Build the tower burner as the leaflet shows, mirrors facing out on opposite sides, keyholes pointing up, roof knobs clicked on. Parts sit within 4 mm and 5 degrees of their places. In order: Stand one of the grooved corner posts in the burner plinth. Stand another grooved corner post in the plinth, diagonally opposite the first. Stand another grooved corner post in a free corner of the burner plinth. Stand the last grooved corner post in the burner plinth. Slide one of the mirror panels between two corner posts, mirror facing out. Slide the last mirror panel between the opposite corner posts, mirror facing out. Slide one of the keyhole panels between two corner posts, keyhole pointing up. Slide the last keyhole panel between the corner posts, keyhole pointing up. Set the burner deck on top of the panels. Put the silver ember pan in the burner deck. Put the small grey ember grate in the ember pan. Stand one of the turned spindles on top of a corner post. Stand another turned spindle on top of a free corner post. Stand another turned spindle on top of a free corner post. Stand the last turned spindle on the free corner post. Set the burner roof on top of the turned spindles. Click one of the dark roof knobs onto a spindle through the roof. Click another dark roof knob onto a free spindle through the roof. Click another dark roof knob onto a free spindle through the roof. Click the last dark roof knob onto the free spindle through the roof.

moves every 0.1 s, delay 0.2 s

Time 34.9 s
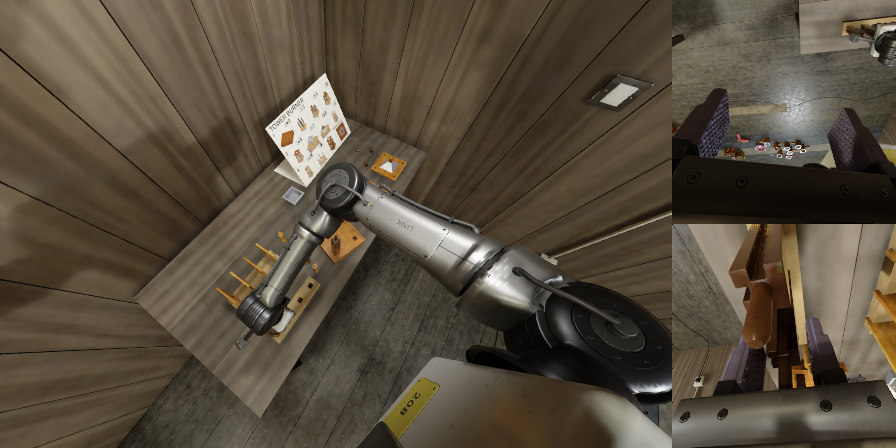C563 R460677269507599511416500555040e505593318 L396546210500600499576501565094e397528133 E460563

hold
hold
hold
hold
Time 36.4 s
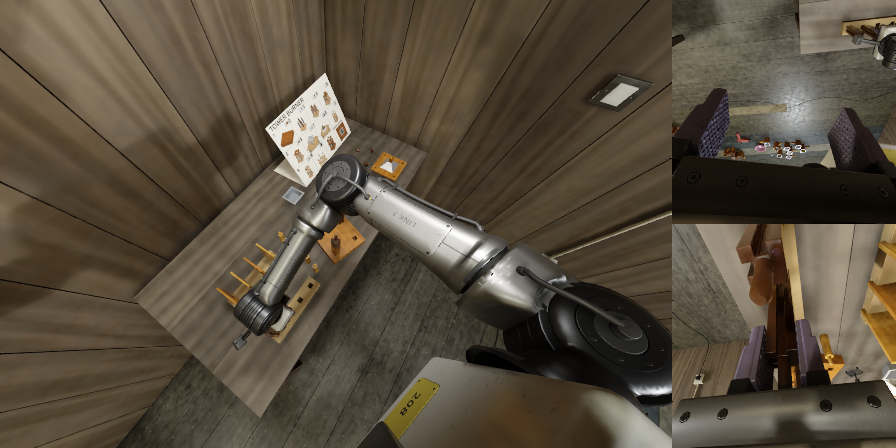C563 R461670269507599512416499555024e505589319 L396546210500600499576500565094e397528133 E460563

R530491524500516500500
R527493522500518500500
R524494520500519500500
R524495519500519499500
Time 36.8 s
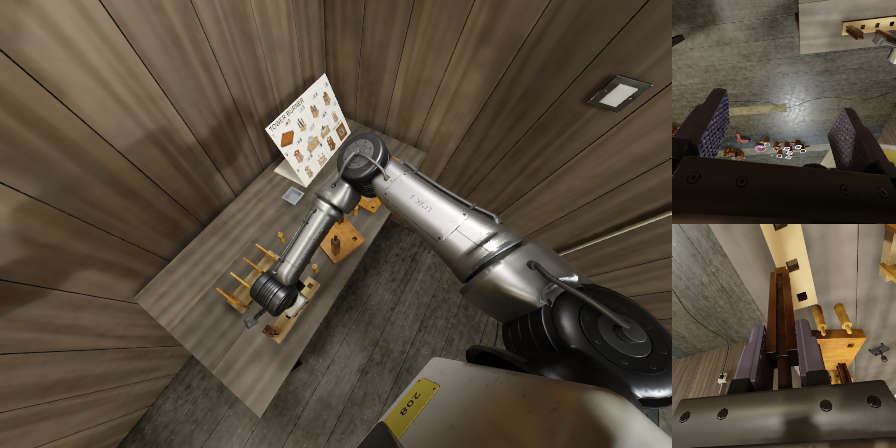C563 R472665278509599510428500570024e515585328 L396547210500600500576500565094e397528133 E460563

R524496519500519499500e528495514
R524496519500519500500
R524496520500519500500
R524496520500519500500
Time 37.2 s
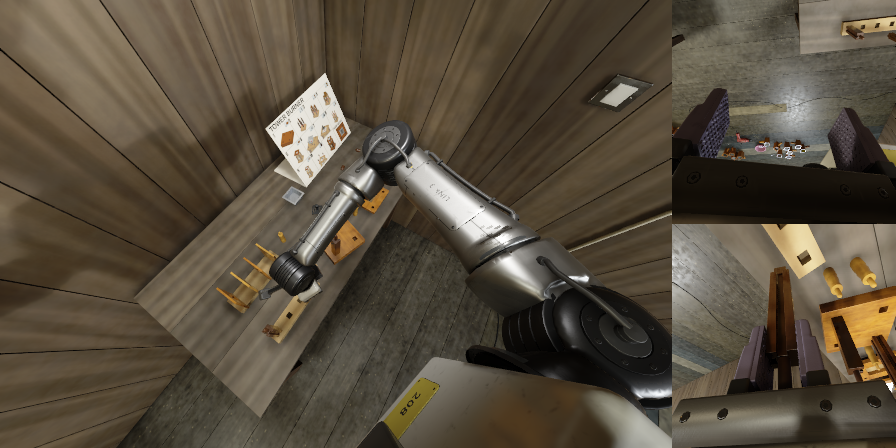C563 R482663287512599507451500587024e528583335 L396547210500600499576500565094e397528133 E460563

R524496520500519500500
R524496520500519500500
R524496519500518500500
R524496520500518499500e532493505
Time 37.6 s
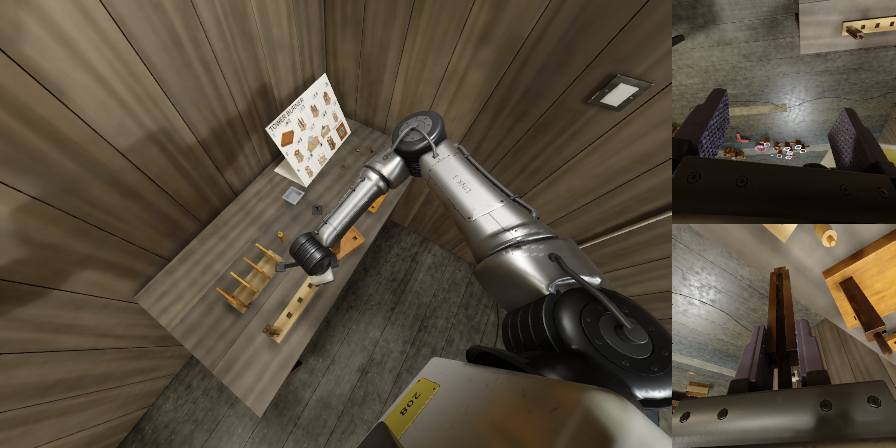C563 R493661295513599503478500597024e543582340 L396546210500600500576500565094e397528133 E460563

R523496520500519499500
R522496521500519500500
R522497521500519500500
R522497521500519500500
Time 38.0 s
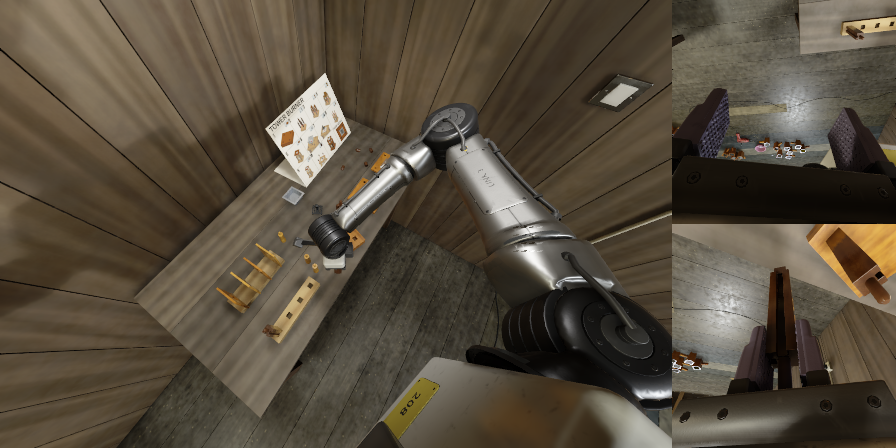C563 R503659304514599499506500600024e558579342 L396546210500600500576500565094e397528133 E460563

R521497522500519500500
R520498523500519500500
R519499525500519500500
R517499526500519500500e526493496
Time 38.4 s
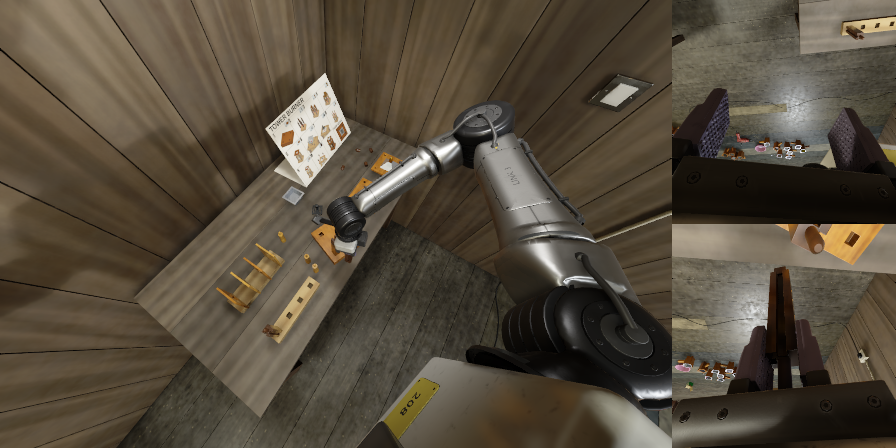C563 R512658313513599495534500594024e574578342 L396546210500600499576500565094e397528133 E460563

R514500527500518500500
R511501528500518500500
R506504530500519500500
R501508531501518500500
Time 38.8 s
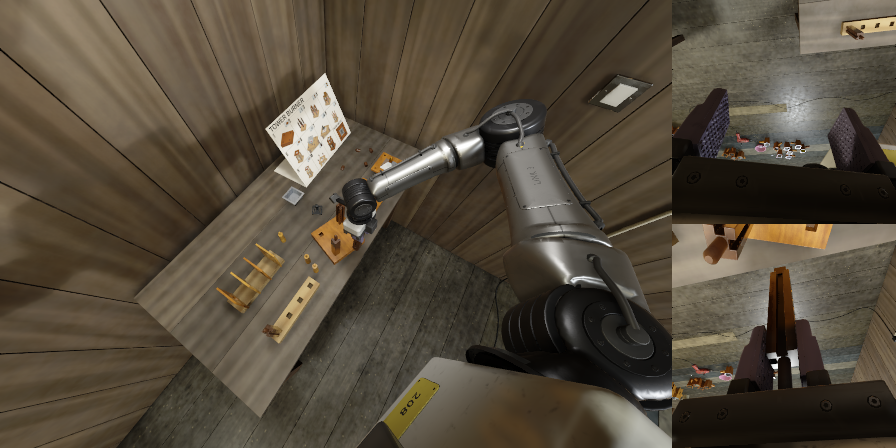C563 R519658325511599492559500581024e585576340 L396547210500600500576500565094e397528133 E460563

R497514528501515500500
R496520522500510500500
R496521511500506500500
R496517503
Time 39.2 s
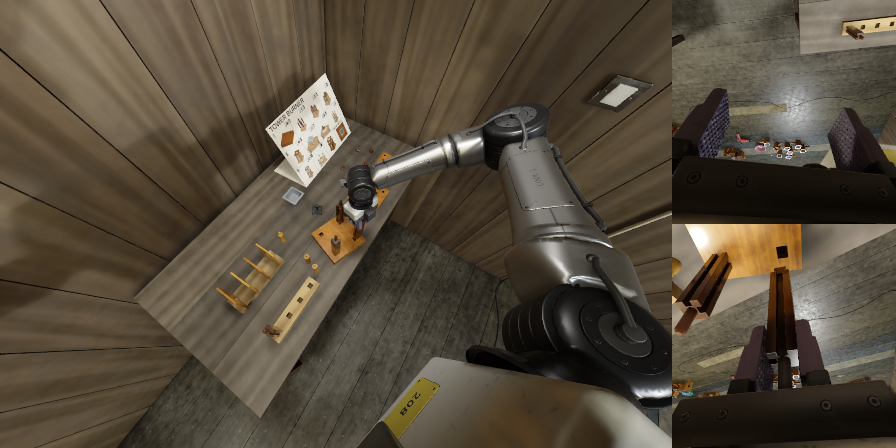C563 R519663337509599489577500564024e587577340 L396547210500600499576500565094e397528133 E460563

R497509499
hold
hold
hold
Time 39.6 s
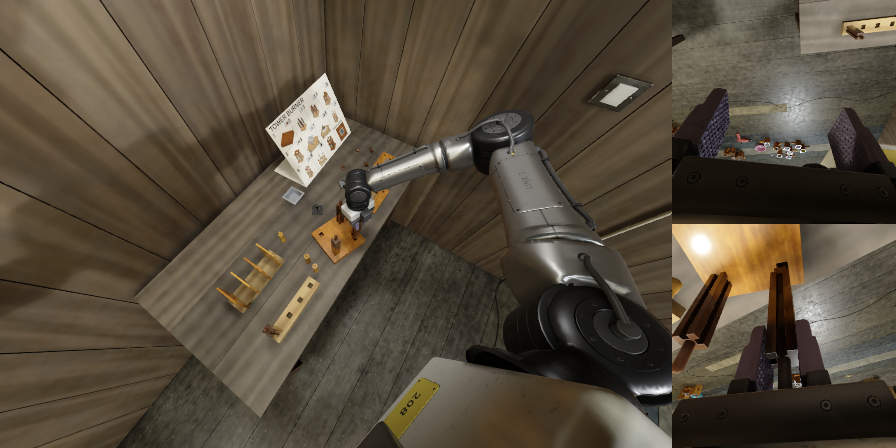C563 R518669339509599489579500561024e584581340 L396547210500600499576501565094e397528133 E460563

hold
R500500501
R501501501
R501503501
R501503501
R500503501
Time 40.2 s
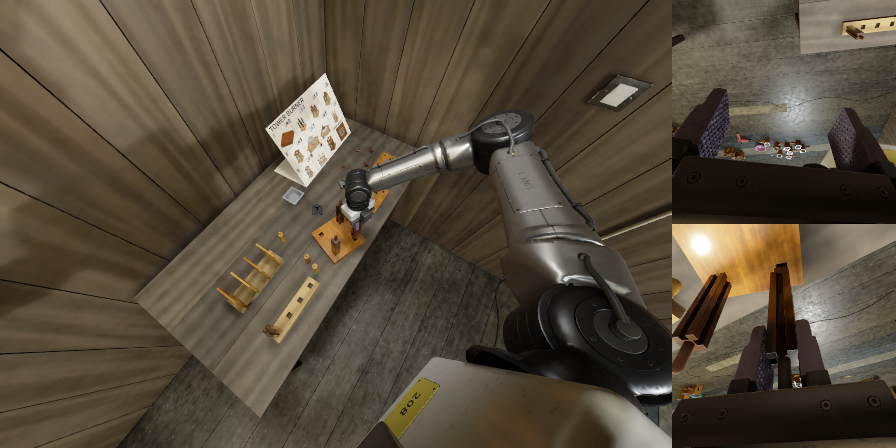C563 R518669339509599489579500562024e584581340 L396547210500600499576501565094e397528133 E460563

R500504501
R500505500
R500505500
R500505500e496500501
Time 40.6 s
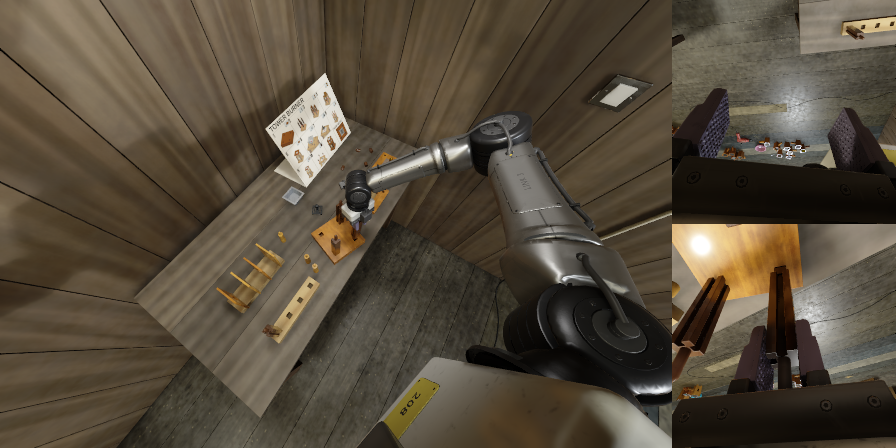C563 R518671339508599489579500561024e584582340 L396547210500600499576501565094e397528133 E460563

R500505500
R500500500
hold
hold
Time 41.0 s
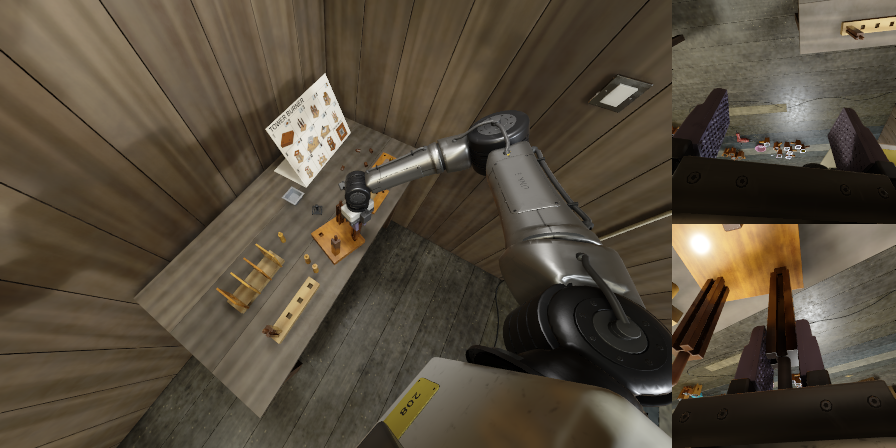C563 R518671339509599489579500561024e583581340 L396547210500600499576500565094e397528133 E460563

hold
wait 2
R500497500500501500500
R500494500
R500493500
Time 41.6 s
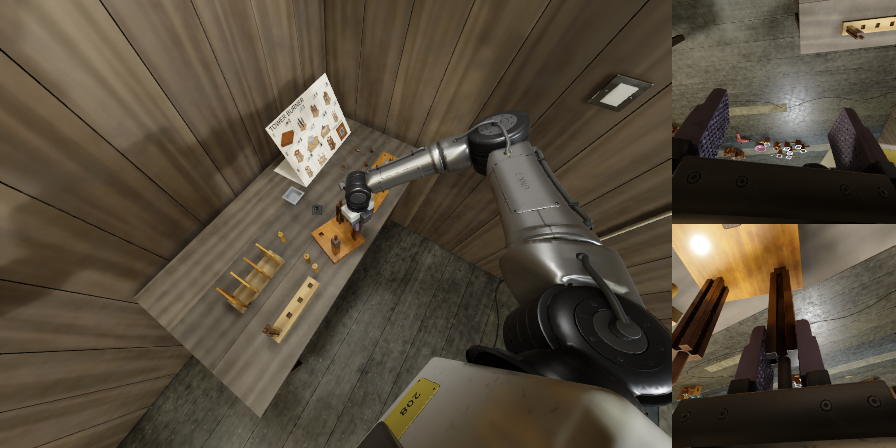C563 R518671339509599489579500562024e583581340 L396546210500600499576501565094e397528133 E460563

R500493500
hold
hold
hold
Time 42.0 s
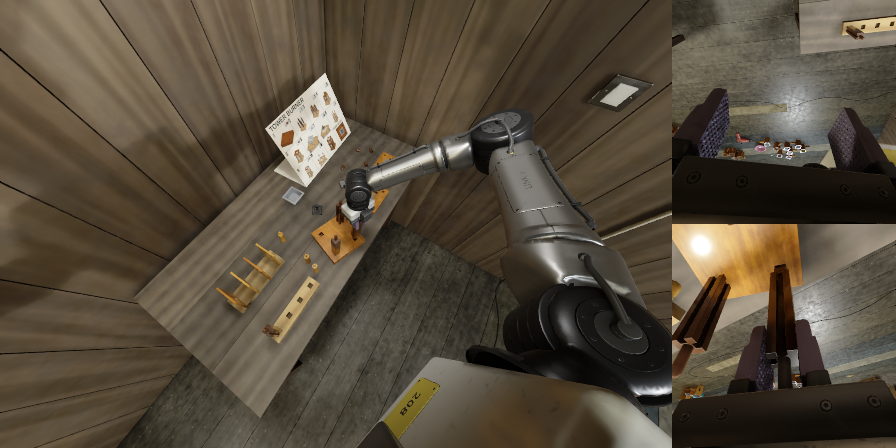C563 R518669339509599489579500561024e584580340 L396546210500600499576501565094e397528133 E460563

R500501500
R500503500
R500505500
R500505500
R500505500
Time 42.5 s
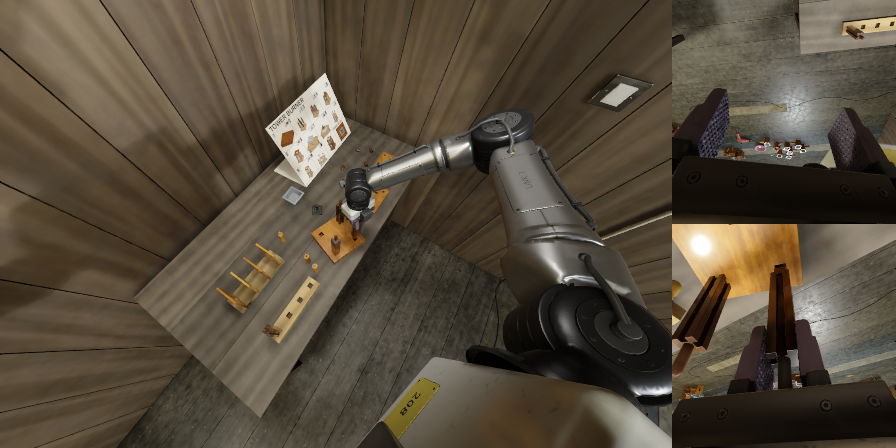C563 R518669339509599489579500561024e584580340 L396546210500600499576500565094e397528133 E460563

R500505500
R500505500
R500505500
R500505500500501501500
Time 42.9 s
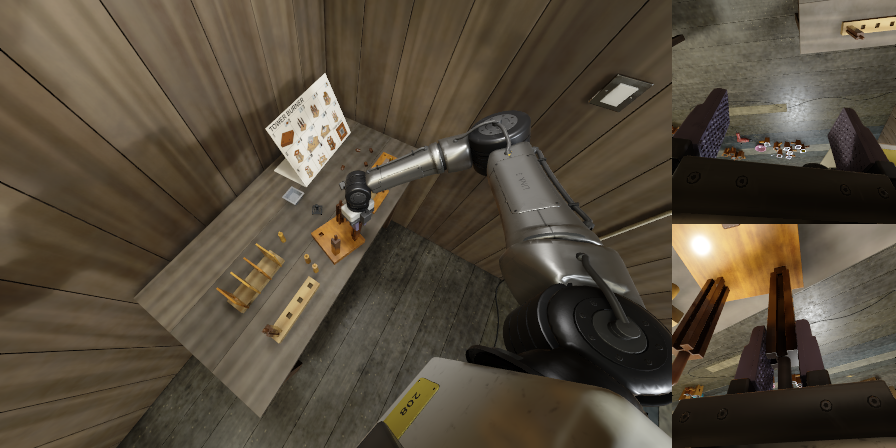C563 R518671339509599489579500561024e583582340 L396546210500600499576501565094e397528133 E460563

R499505500
R499504501
R499504501
R499505500
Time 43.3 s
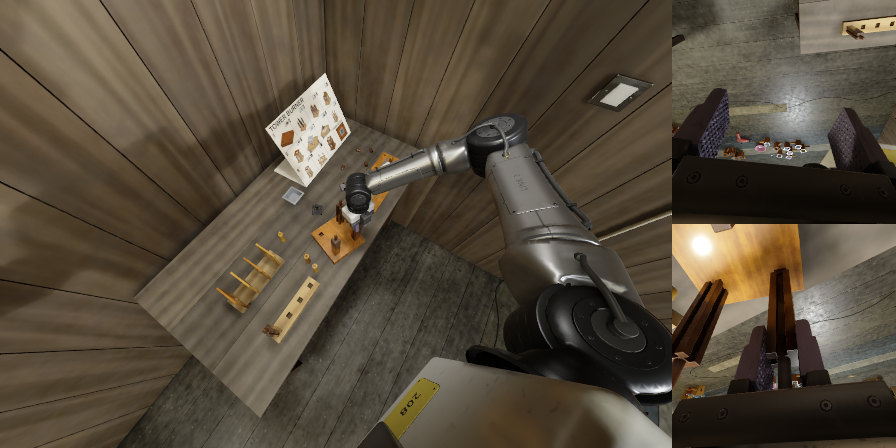C563 R518674339508599488580500560024e583583340 L396546210500600499576500565094e397528133 E460563

R500505500
R500504500
hold
hold
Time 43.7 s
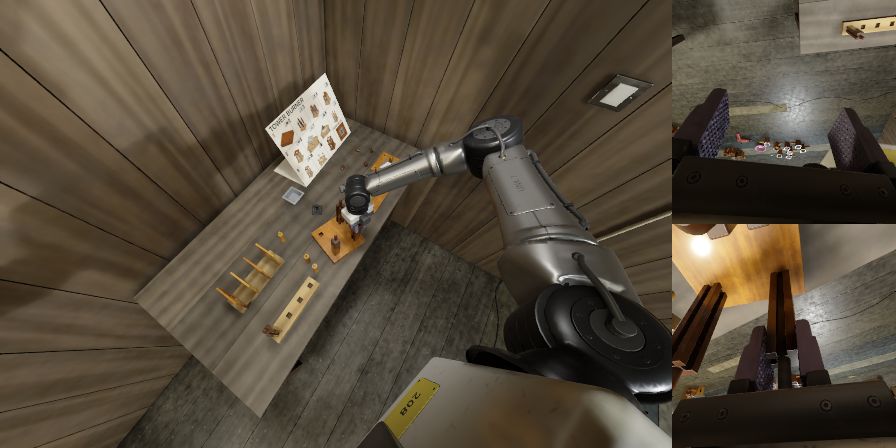C563 R518676339508599489580500560024e582584340 L396546210500600499576500565094e397528133 E460563

hold
R499500501500500500513
hold
hold
R500500500
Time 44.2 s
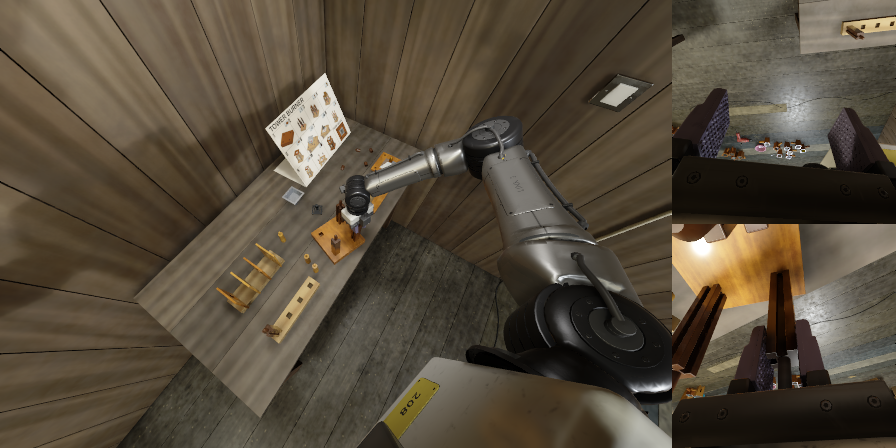C563 R518676339509599488580500560024e582584340 L396546210500600499576501565094e397528133 E460563

hold
hold
hold
hold
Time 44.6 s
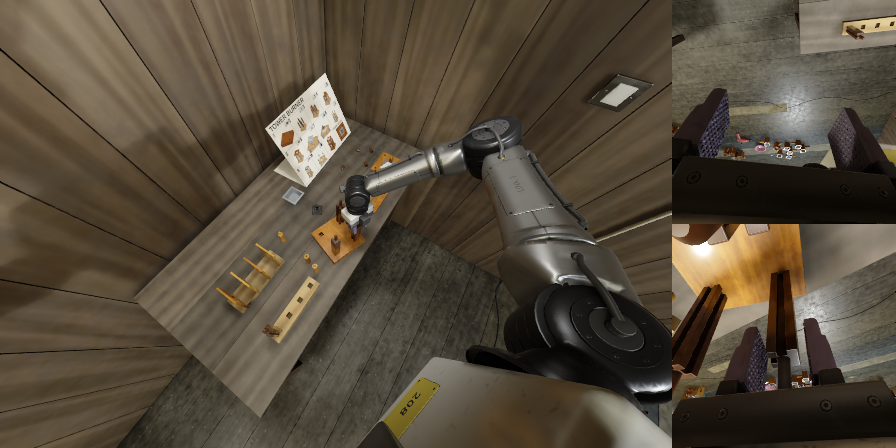C563 R518676339508599488580500560037e582584340 L396546210500600499576501565094e397528133 E460563

R500493500
R500484500
R500472500
R500462499
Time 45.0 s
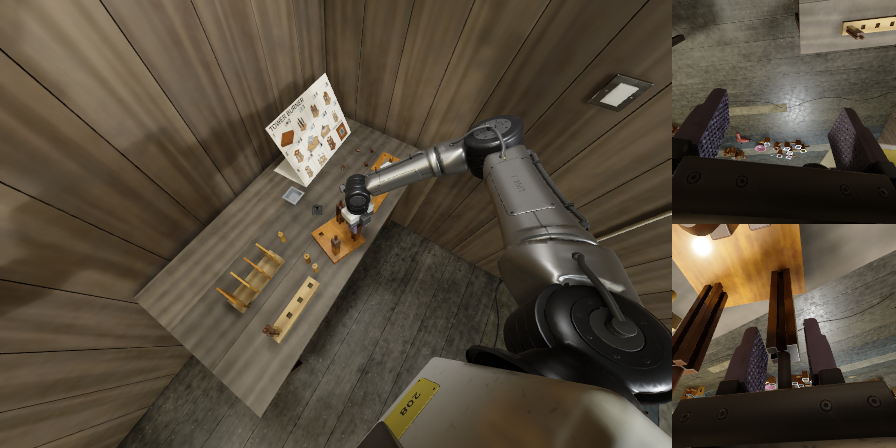C563 R518674339508599488580500560037e582584340 L396546210500600499576501565094e397528133 E460563

R497459496500499500500
R492463491500499500503
R484471480500498500500
R476478470500497500505e481494505
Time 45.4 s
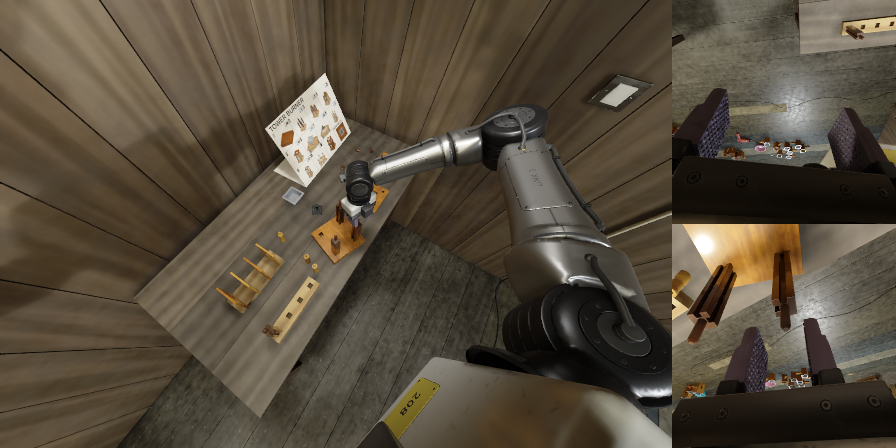C563 R518660338508599489580500561037e587578340 L396546210500600499576500565094e397528133 E460563

R470487462500495500500e471496507
R467495459499494500500
R467501457499495499500
R467504457500495500505
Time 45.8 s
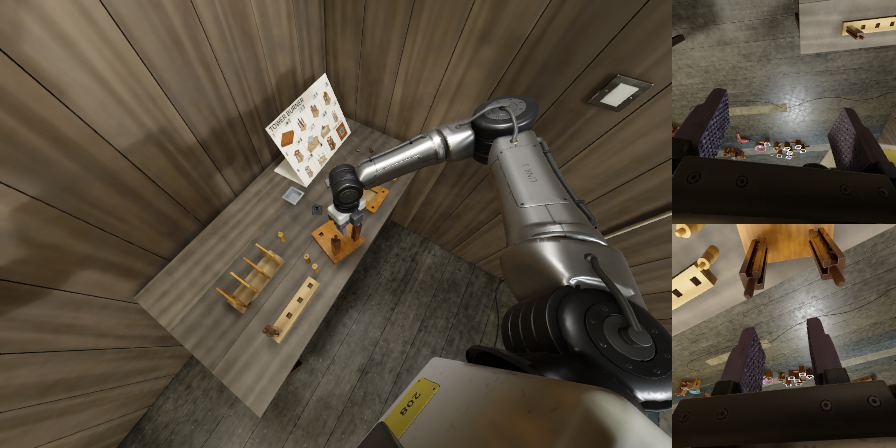C563 R507650325508599490576500565042e580574342 L396547210500600499576501565094e397528133 E460563

R466506458500494500500
R466506458500494500500e450508497
R466506458500495500500
R467506458500495500503
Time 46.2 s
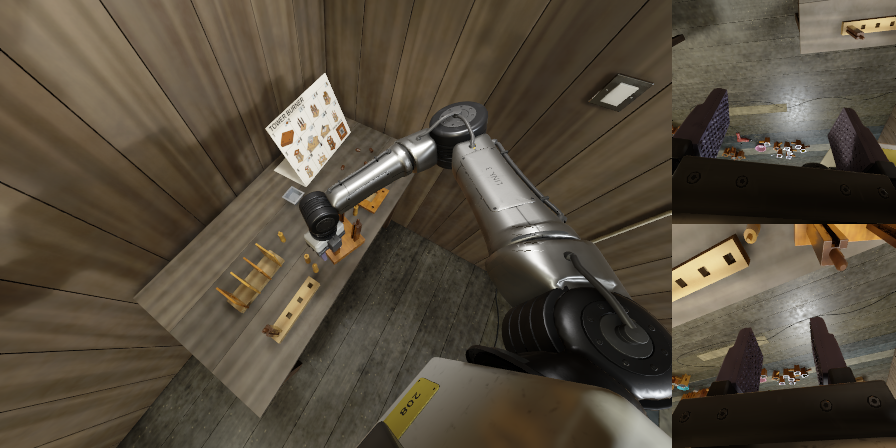C563 R492652306510599490570500571047e561579343 L396546210500600499576501565094e397528133 E460563

R467507458499495500500
R467506458499494501500
R467506458500494501500e451510480
R467506457500495500500e451509477
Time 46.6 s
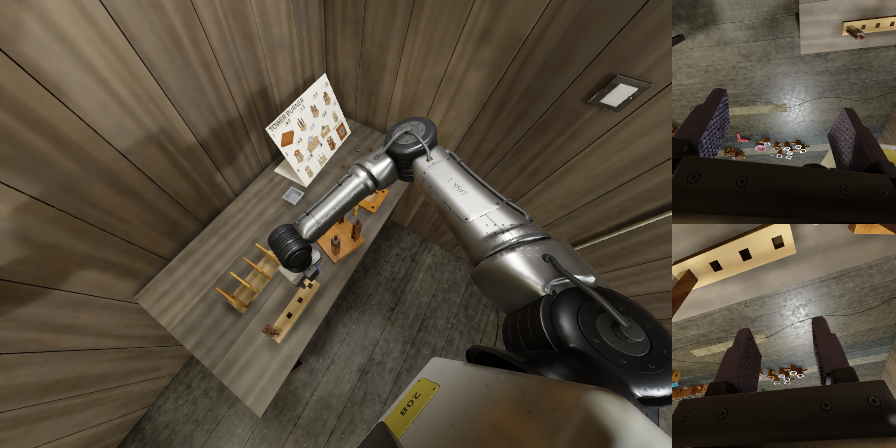C563 R478655288511599491565500576050e539584338 L396547210500600499576501565094e397528133 E460563

R466506458500495500500e453510474
R467506458500495500500e456511471
R469506460500496500500e461511470
R472506464500497501500e466509471
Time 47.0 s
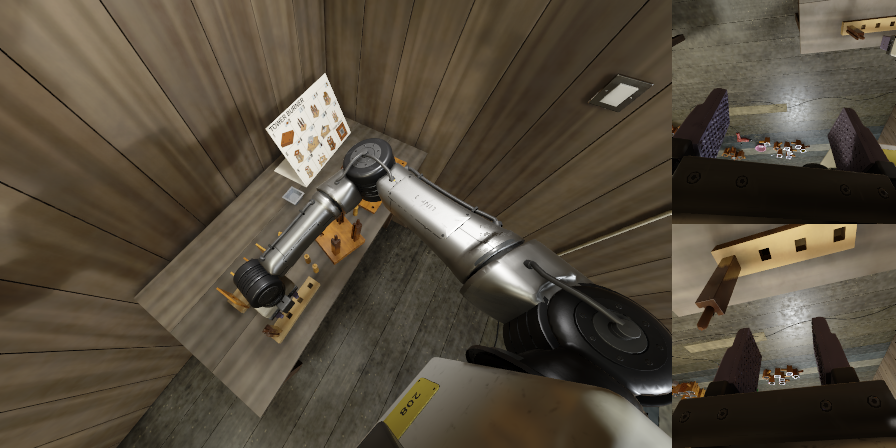C563 R463658270512599492558500581050e518589328 L396547210500600499576501565094e397528133 E460563

R479504473500498501500
R487502484
R494501493
hold
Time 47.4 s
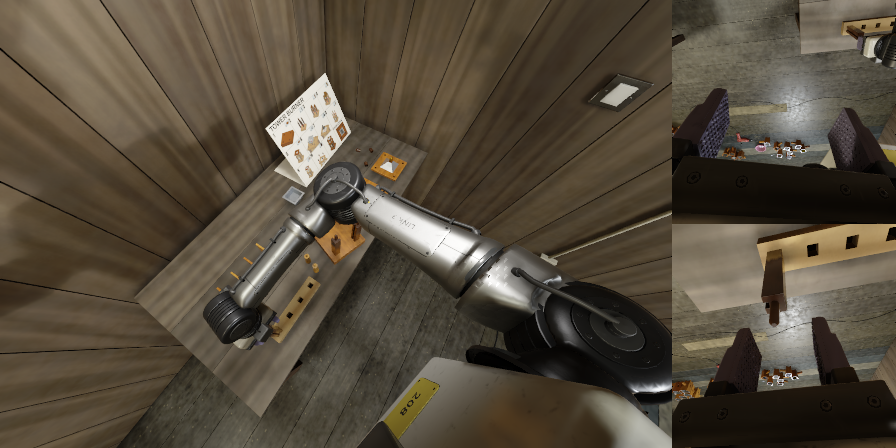C563 R453660257512599493555500584050e503592317 L396547210500600499576501565094e397528133 E460563

hold
hold
R500504501
R500510501500500500490
R500520501
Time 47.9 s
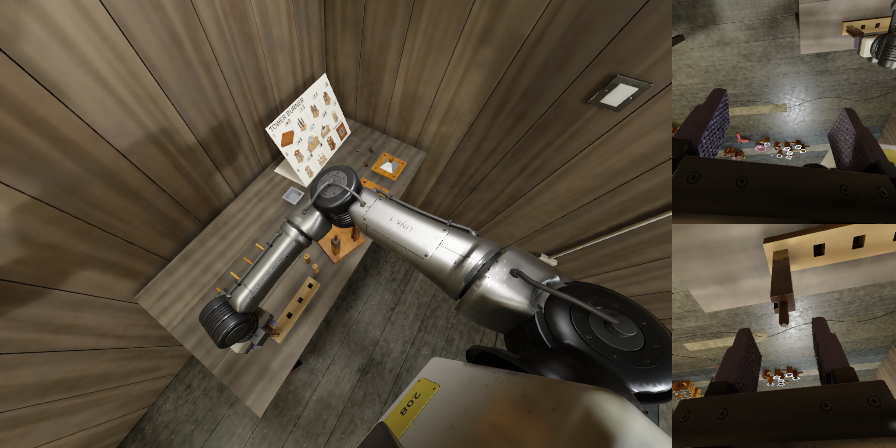C563 R452660255511599492555500584050e502593315 L396547210500600499576501565094e397528133 E460563

R499527501
R499529501
R500526500
R501520500
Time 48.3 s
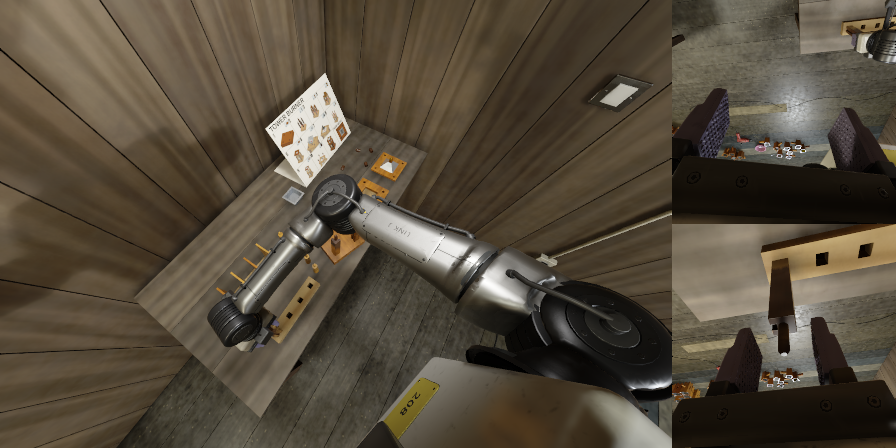C563 R452668255512599492555500584048e502598313 L396547210500600499576500565094e397528133 E460563

R500512500
R499506500e499500499
hold
hold
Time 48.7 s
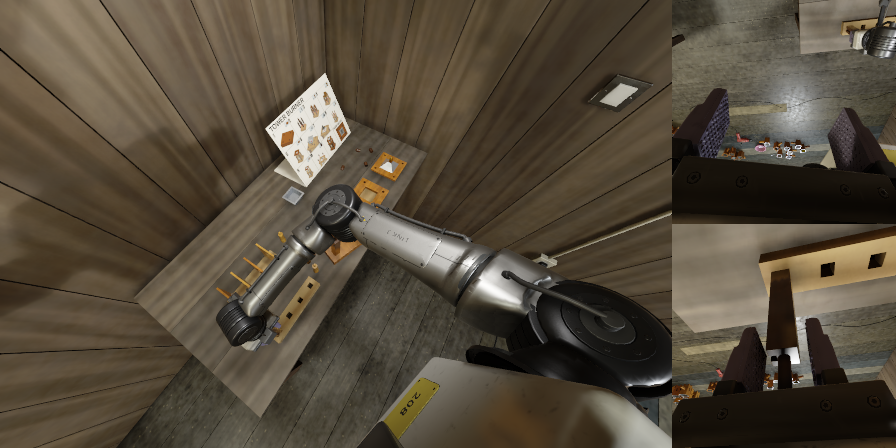C563 R451677255512599492555500584040e503603311 L396547210500600499576501565094e397528133 E460563

R500499500500500500460
hold
hold
hold
hold
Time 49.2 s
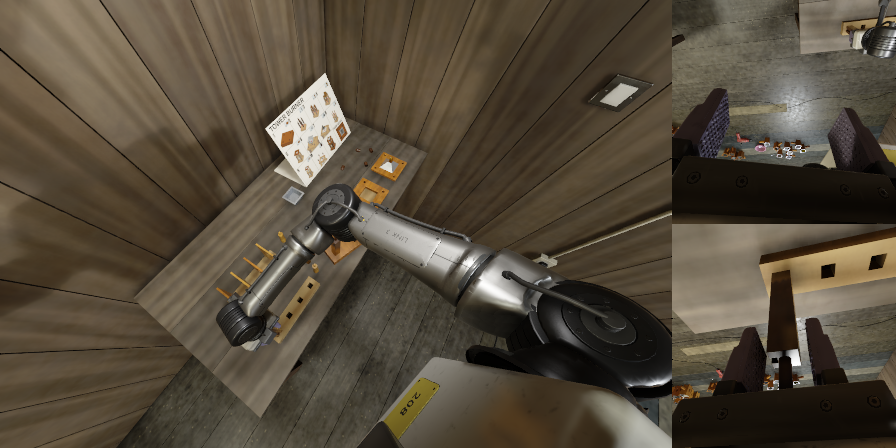C563 R451677255511599492555500584040e502602311 L396546210500600499576500565094e397528133 E460563

hold
hold
hold
R500494500
R501486500
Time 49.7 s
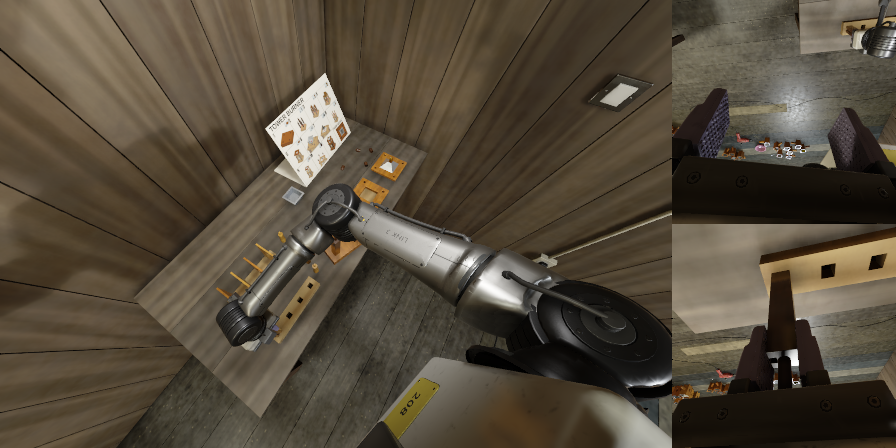C563 R451677255511599492555500584023e502602311 L396546210500600499576501565094e397528133 E460563

R500475501
R500467503500499500500
R502459508499495500500
R506455514500491499500e505468518
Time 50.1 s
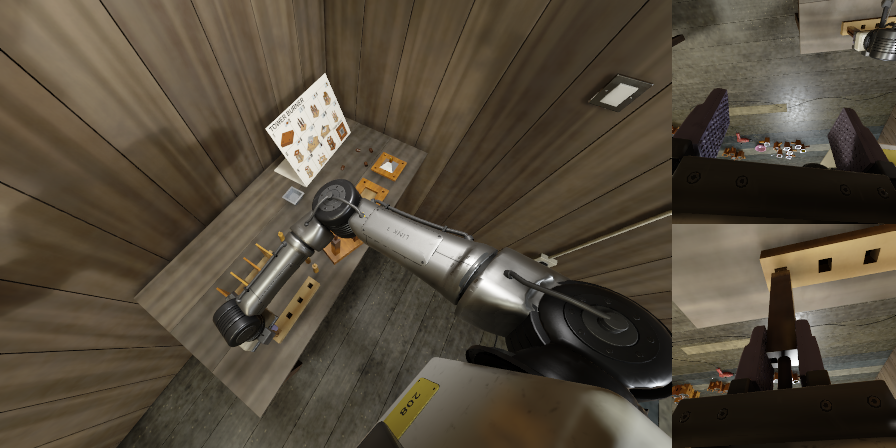C563 R452671255511599493555500584023e502599312 L396546210500600499576501565094e397528133 E460563

R509459524500487499500
R511467532500484500500
R515477540500482500500
R518486545500482500500
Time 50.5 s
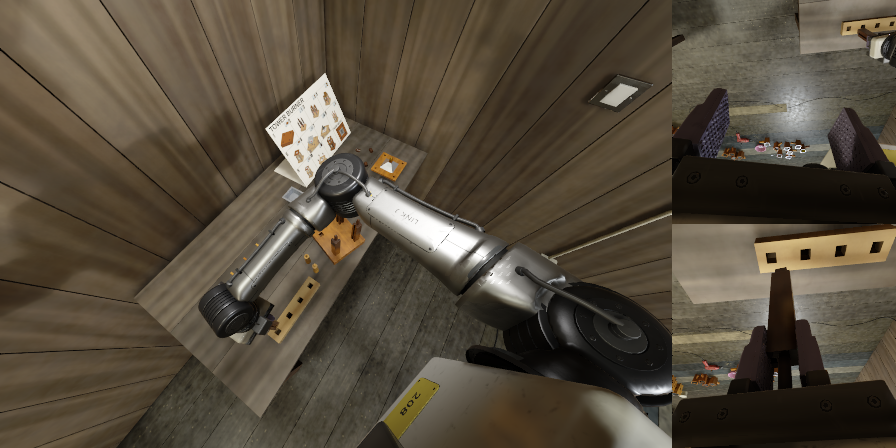C563 R453655260512599494546500589023e505587320 L396547210500600499576500565094e397528133 E460563

R518494548500482500500
R518500548500482500500e531487520
R518504548501482499500
R518505549501482500500
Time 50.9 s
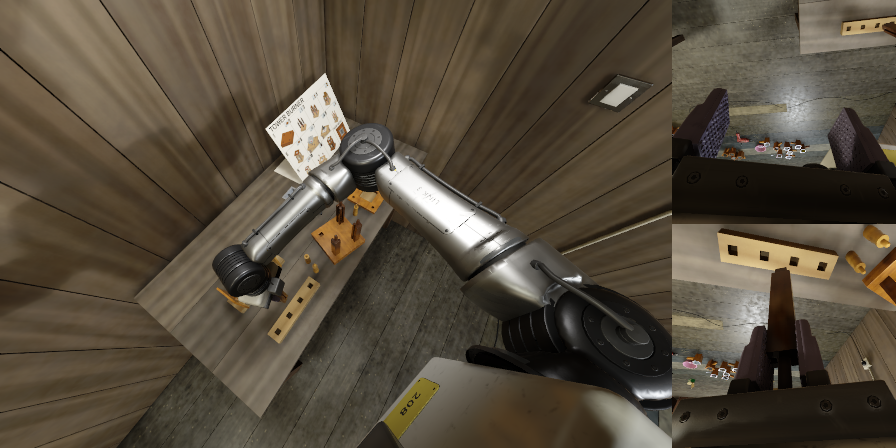C563 R461646280513599497518501598023e517580330 L396547210500600500576500565094e397528133 E460563

R518506549500481500500
R519506549500481500500
R518505548500482500500
R518506548501482500500e528492509
